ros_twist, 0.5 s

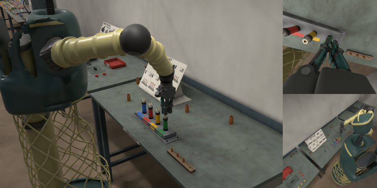R 600 -253 156, 0 0 -100, 33 -94 0, 8. Base. Camera 253 -1682 957, 13 89 -43, 98 -17 -5

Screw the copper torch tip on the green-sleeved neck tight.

twist: {linear: {x: 0.001, y: -0.016, z: 0.000}, angular: {x: 0.00, y: -0.01, z: -1.25}}
gripper: {position: 0.000}
cmd_vel: {linear: {x: 0.000, y: 0.000}, angular: {z: 0.000}}
